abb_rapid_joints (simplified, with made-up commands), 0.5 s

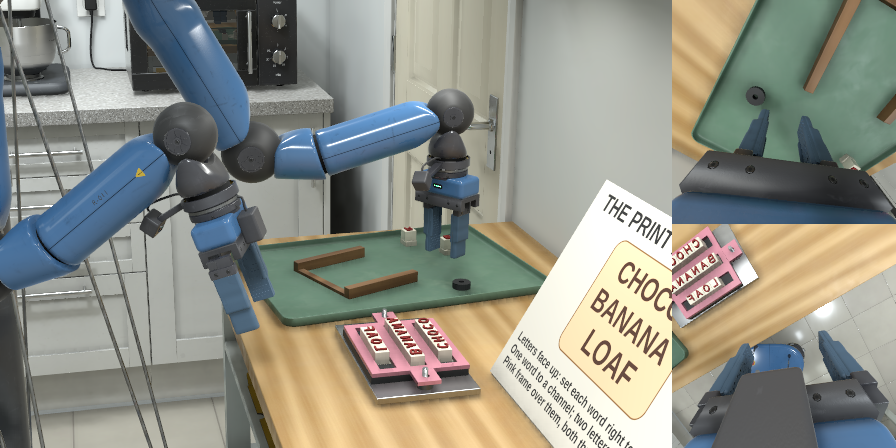R joints -10 -8 138 0 -110 0, 404 -158 149, 34 6 -94, 17 -99 0, 94. L joints 20 22 86 0 -108 43, 534 378 62, 0 0 -100, -89 45 0, 42. Torso joints 742. Base. Camera 866 -1338 661, -28 91 -31, 96 29 0
T_ROB_R: MoveAbsJ [-10.2,-7.9,138.1,-0.2,-110.2,0.1], v10, fine, tool0;
T_ROB_R: g_MoveTo 94.0;
T_ROB_L: MoveAbsJ [19.6,21.8,86.0,0.0,-107.9,43.4], v10, fine, tool0;
T_ROB_L: g_MoveTo 41.7;
Set_torso [742.4];
Set_base [0.0,0.0,0.0];

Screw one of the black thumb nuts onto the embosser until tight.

T_ROB_R: MoveAbsJ [-10.1,-8.0,138.1,-0.2,-110.2,0.1], v10, fine, tool0;
T_ROB_L: MoveAbsJ [31.0,26.3,75.8,-0.3,-101.9,63.1], v300, fine, tool0;
Set_base [-0.1,-0.1,0.0];
